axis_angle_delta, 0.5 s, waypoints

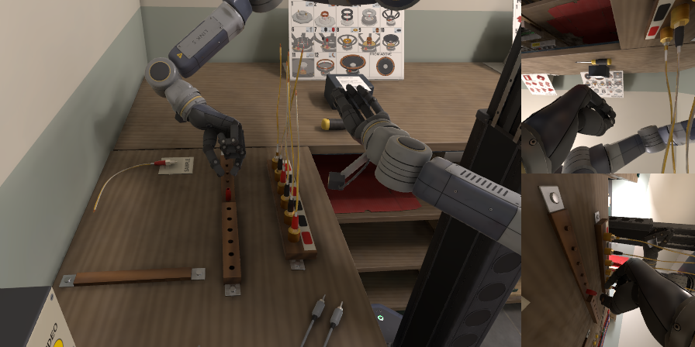R 420 -116 59, -2 79 -62, -100 -2 0, 3, tips 15 34 123, 16 60 124, 6 44 74, -10 40 66, -21 39 59. L 197 -151 196, 34 -82 46, 48 57 66, 0, tips 15 -41 123, 22 -51 126, 4 -50 125, -12 -51 122, -27 -53 109. Base. Camera 466 542 493, -14 -82 -56, -99 15 3

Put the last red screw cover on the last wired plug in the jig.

right position: 0.2 0.5 -0.3; rotation: 0.01 0.02 1.00 0.7; gripper: 0.9; thumb: 0.0 -0.4 0.1; index: -0.1 0.4 0.1; middle: 0.0 0.0 0.0; ring: 0.0 0.0 0.1; little: 0.0 0.0 0.0
left position: 0.0 0.0 0.0; thumb: 0.0 -0.2 -0.1; index: -0.1 0.3 -0.1; middle: 0.0 0.1 0.0; ring: 0.0 0.0 0.0; little: 0.0 0.0 0.0
base: 0.0 0.0 0.0
